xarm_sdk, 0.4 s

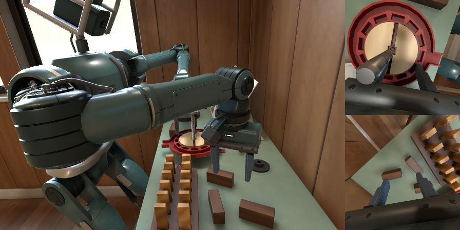R 497 -202 168, 0 1 -100, -97 26 0, 62. L 320 143 89, 3 -18 -98, -99 -16 -1, 62. Base. Camera 487 -607 480, -26 89 -38, 97 24 -10
right.set_servo_cartesian([496.8, -202.2, 168.4, 179.9, 0.5, -105.2])
right.set_gripper_position(478)
left.set_servo_cartesian([320.3, 143.0, 88.9, -179.7, -10.6, -81.1])
left.set_gripper_position(477)
base.move(0.0, 0.0, 0.0)

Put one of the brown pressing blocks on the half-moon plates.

right.set_servo_cartesian([496.6, -202.1, 168.6, 179.9, 0.5, -105.2])
left.set_servo_cartesian([339.4, 194.8, 98.7, -180.1, -3.9, -60.2])
left.set_gripper_position(743)
base.move(-0.2, 0.1, 0.0)
